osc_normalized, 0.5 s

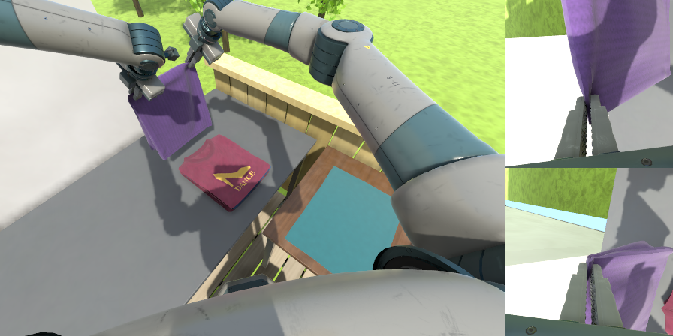R 903 55 1209, 52 46 -72, -54 -47 -70, 7. L 748 232 1209, 52 46 -72, -54 -48 -70, 7. Base. Head -12 55. Camera 126 -14 1598, 56 -12 -82, -21 -98 0

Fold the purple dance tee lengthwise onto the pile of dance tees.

[0.080, 0.021, -0.066, 0.007, -0.011, -0.011, 0.91, 0.082, 0.029, -0.066, 0.005, -0.013, -0.011, 0.93, 0.000, 0.000, 0.000, 0.000, 0.000]
